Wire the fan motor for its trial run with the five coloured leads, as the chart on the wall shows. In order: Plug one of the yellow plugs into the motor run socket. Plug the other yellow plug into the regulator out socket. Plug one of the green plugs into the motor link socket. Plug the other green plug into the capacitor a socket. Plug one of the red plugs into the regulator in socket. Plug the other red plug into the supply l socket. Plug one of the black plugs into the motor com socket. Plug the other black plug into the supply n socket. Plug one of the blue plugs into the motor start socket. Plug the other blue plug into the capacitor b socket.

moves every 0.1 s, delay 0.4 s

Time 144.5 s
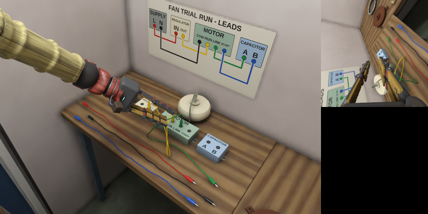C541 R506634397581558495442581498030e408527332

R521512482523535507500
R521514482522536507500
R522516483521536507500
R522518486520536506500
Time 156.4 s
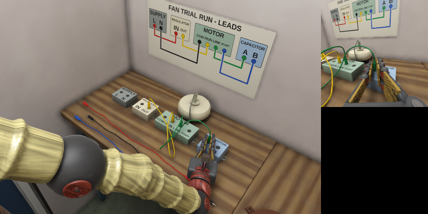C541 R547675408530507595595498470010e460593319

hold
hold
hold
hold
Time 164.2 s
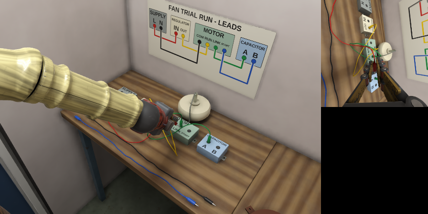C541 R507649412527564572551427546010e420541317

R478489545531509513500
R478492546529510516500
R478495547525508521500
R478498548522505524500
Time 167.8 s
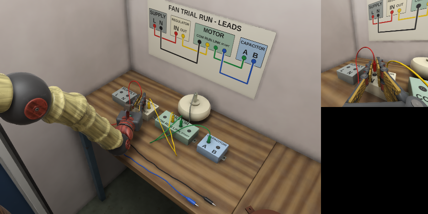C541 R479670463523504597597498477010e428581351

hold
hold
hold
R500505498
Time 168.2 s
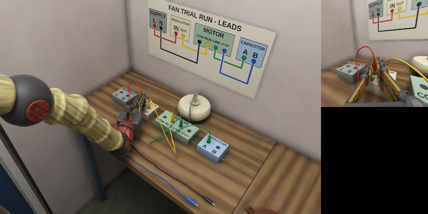C541 R479672463523503597597498477010e429582351

R500508498499501500500
R500511497498501501500
R499514497
R499517497
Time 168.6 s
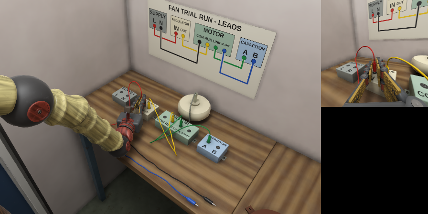C541 R479673463523503597597498477010e429583352

R499516496497500500500
hold
hold
R499514496
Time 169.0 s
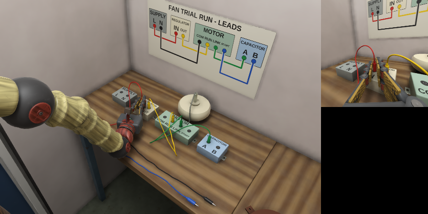C541 R479674463523502597597498477010e429585352

hold
R499513496
R499509497497501501500
R500504498498501501500
R500501498499500501500
R500499498
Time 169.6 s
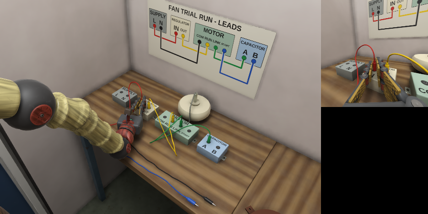C541 R479675463523503597597498477010e429586352

R500498498
R500498498500501500500
hold
hold
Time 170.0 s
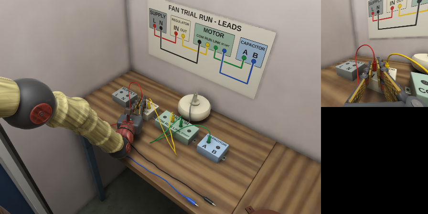C541 R479675463523503597597498477010e429585352

R500499498
hold
hold
hold
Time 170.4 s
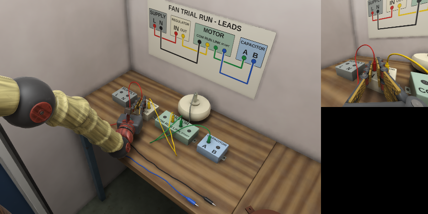C541 R479675463524504597597498476010e429584352

R500499498500500500512
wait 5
R499502499
hold
hold
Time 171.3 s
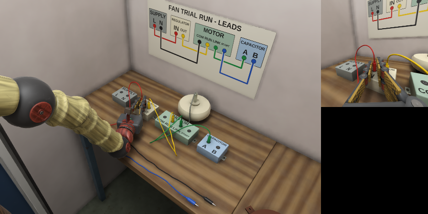C541 R479674463524504597597498476019e429584352

R500499497
R499498493
R497497485
R494495476
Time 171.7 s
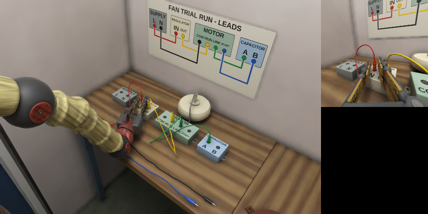C541 R479675463524504597597498476022e429584352

R491490466500499499500
R489484458500499498508
R488473457497497494500
R488463462493495488500
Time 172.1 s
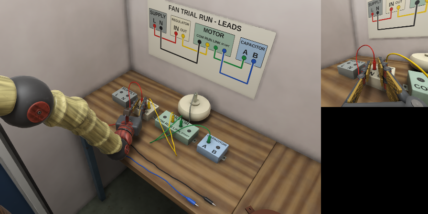C541 R478674458524504597597498476022e428581350

R488454473488491480500
R486451484484487473500
R484452494483483469500
R480457500482480467500
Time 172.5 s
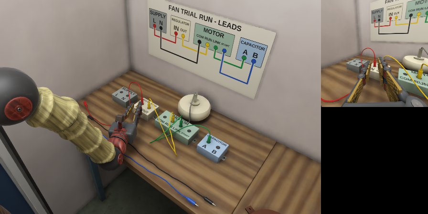C541 R474663441521507598597488480023e426566339

R476465504482477466500
R473469507484475467500
R471477509485474468500
R469483511486473468500
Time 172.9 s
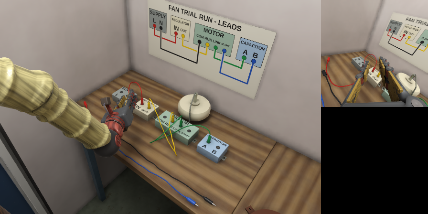C541 R467645437507524597585448507030e419544328

R468489513488471469500
R467492514489469470500
R468498515490468471500
R468501516491468472500
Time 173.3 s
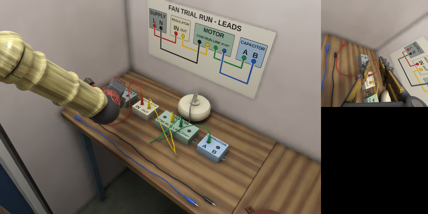C541 R455635441490545589544422544030e412531325

R469506517492467473500
R470509517493466474500
R471513518494465475500
R472516518494465476500
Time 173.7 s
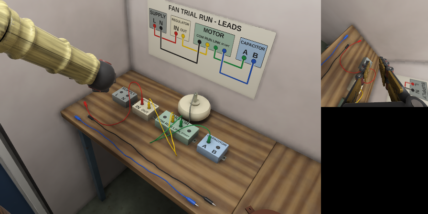C541 R441634447476564573486423562030e410525330

R474519518495464477500
R476522518495464477500
R479526518495463478500
R480528519495463479500
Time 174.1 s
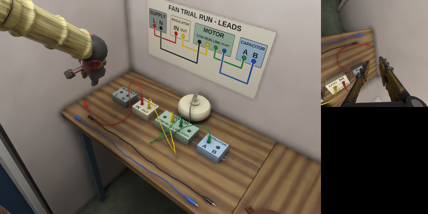C541 R429639455471579554432444547030e408525342

R483533518494463480500
R486535517494463481500
R489537515494464483500
R492538514494467485500
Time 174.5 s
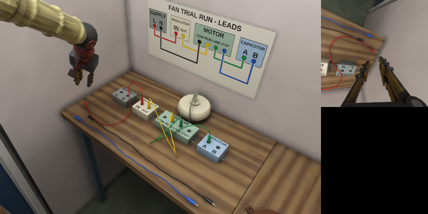C541 R420649463476591533404472505030e406532357

R494534510495474488500
R497528506497482491500
R499517502499490495500
R499510499500496498500
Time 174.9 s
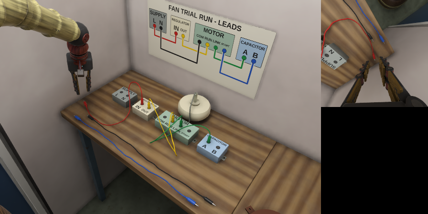C541 R415664470487598514410494457030e402545372

R500504499
hold
R500500499
hold
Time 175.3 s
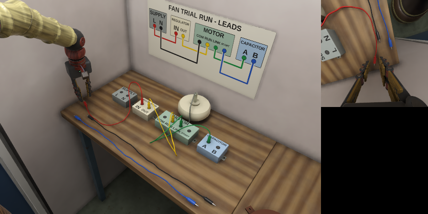C541 R414673472494599508419500442030e400551378

R500500498500500500492
R499504499500501500500
R499510499499503500500
R498519499498504499500
R498524499498505498500
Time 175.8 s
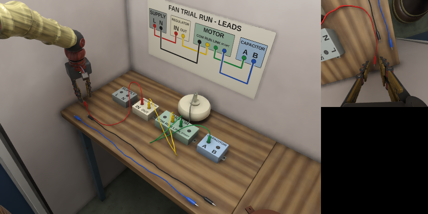C541 R414673472494599509419500442030e400552378

R498523499499504499500
R499519499
R499513499500501500500
R499508499
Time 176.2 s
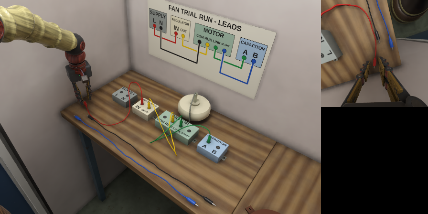C541 R414680472496600506416500446022e399556380

hold
R500502499
R500502499501500500478
hold
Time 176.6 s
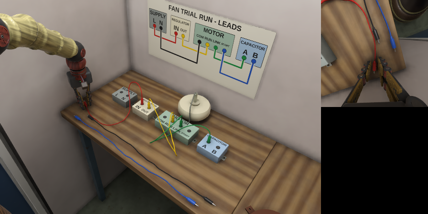C541 R413686472496600506415499448022e399560382

hold
hold
hold
hold
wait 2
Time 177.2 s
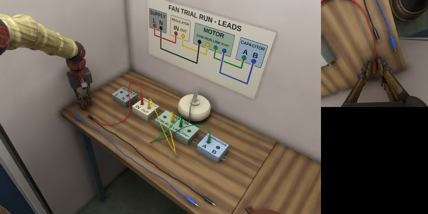C541 R413686472496600506415499448019e399560382

hold
hold
R501498498
R502495498500499499500
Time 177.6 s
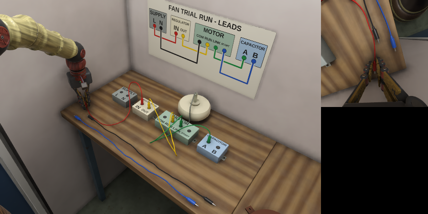C541 R413686472496600506415500448010e399560382

R509486499502499497500
R517478501504499493500
R530469501507499488500
R540466499509499482500
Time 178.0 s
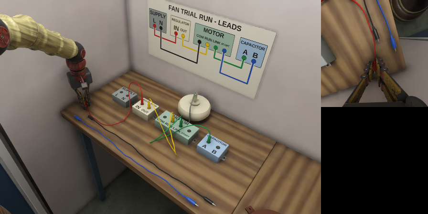C541 R413686472496600506415500448010e399560382

R545465497510498476500
R544468497510497471500
R538472497508496468500
R532476496505496467500
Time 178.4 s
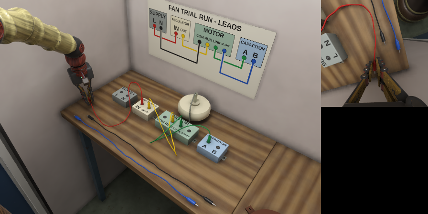C541 R422676473508599514416514447010e399550376

R527480497503494466500
R525482497501493466500
R521485497499491466500
R519487498498490467500
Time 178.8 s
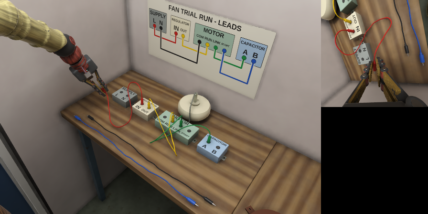C541 R440664472544586527432551447010e394547368

R516489499496488467500
R514491499495487468500
R511493500493486469500
R509495501491485471500
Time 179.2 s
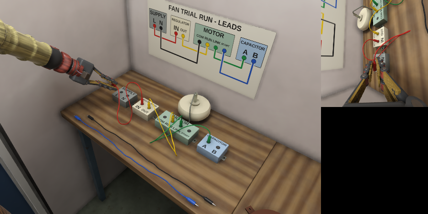C541 R450657472574558535468575442010e389556364

R508497503487484472500
R506500505484485474500
R501504508481487476500
R497507511479490478500
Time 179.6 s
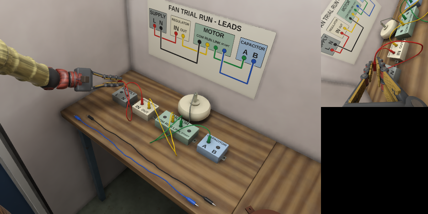C541 R455653472585526546513574434010e389566363

R493513515476493479500
R490519519476496481500
R488524519479497484500
R488525516484498488500e496519524
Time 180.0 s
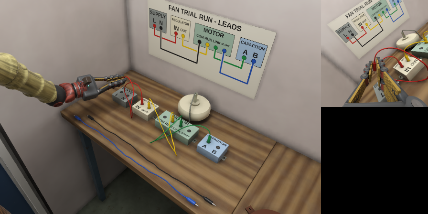C541 R457654475580509559549546426010e391572365

R492522509490498493500e498515519
R496516504
R498511500
R499505500500500500500
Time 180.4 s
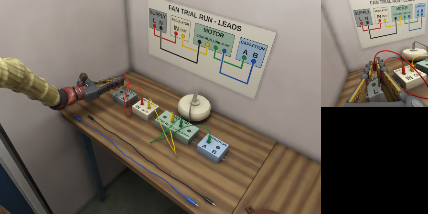C541 R453662483579507561560506420010e390580374

hold
R500502498
hold
hold
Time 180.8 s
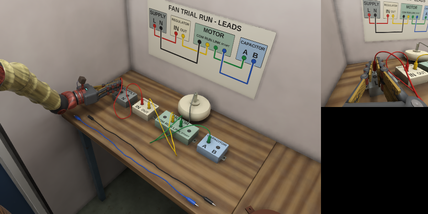C541 R451668486579507561561499421010e390583377

hold
R500501499
R500502499
R500503498
R500503498
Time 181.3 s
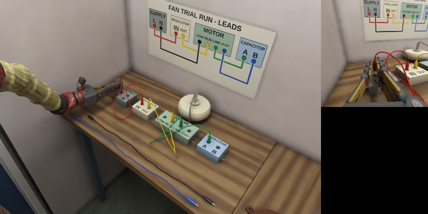C541 R451669485579508561561499421010e390583377

R500504498
R500504499
R500505499
R500505498
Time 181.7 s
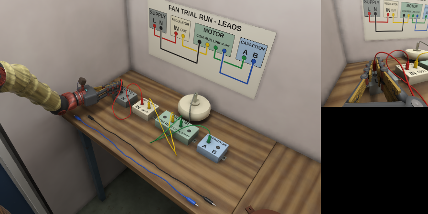C541 R451670485579508561561499421010e390584377

R500505498
R500505498
hold
hold
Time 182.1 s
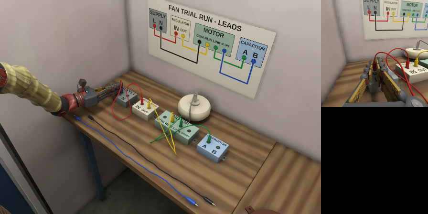C541 R451671486579507561561499421010e390586378

hold
hold
R500505498
R500508498499500501500
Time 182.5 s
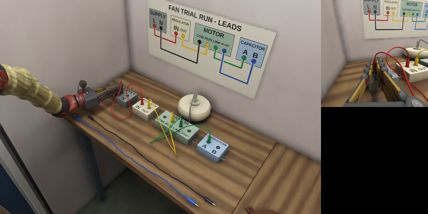C541 R451672485579507561561499421010e390587378

R500511498
R500514498498500502500
R499516497
R499515497
hold
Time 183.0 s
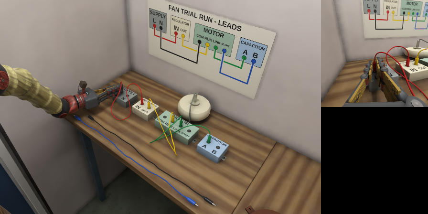C541 R451673486579507561561499421010e390588378

R499515496498499503500
R499513496
hold
hold
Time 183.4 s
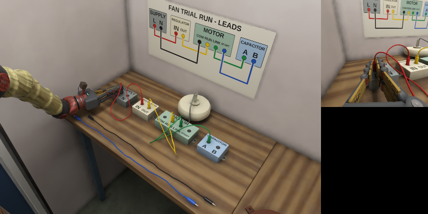C541 R451675486580506560560499420011e390590379

R500509497
R500504498499499502500
R500501499499499501500
R500499499500500500500
R500498499
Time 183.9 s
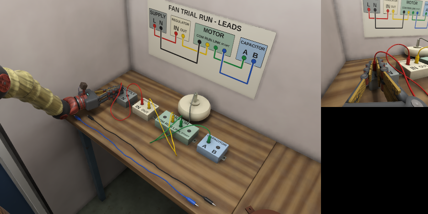C541 R451675486579507561561499421010e390590379

hold
hold
R500498499500500500512
hold
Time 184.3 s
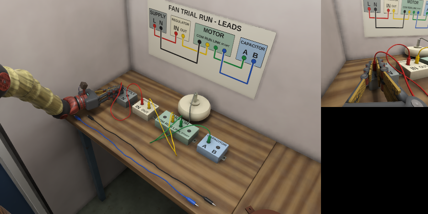C541 R451675486579507561561498421010e390589379

hold
hold
hold
hold
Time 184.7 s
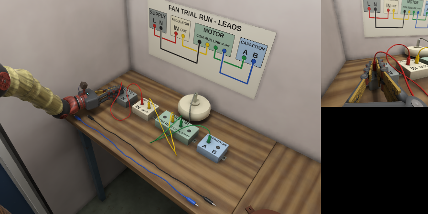C541 R451675486579508561561498421010e390589379

hold
hold
R498500497
R496500496
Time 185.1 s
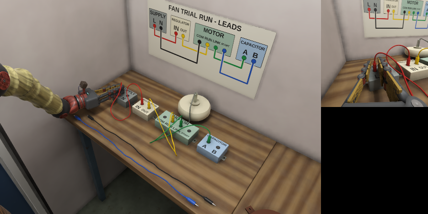C541 R451674486579508561561498421022e390588378

R490498492
R483496486
R475491478501500501500
R470485471
R471474467504503505508
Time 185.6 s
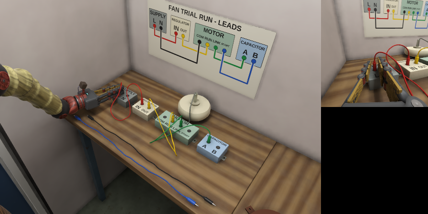C541 R450674485579508561561498421022e389587378

R477464465508506511500
R489456467513510517500
R503453466518515523500
R515454464521519527500
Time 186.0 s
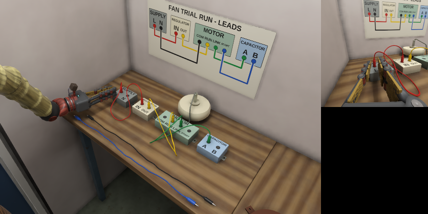C541 R440670476579508561561500421022e383577373

R524456459523523528500
R532463453524526527500
R537470449525528526500
R540477445524530524500
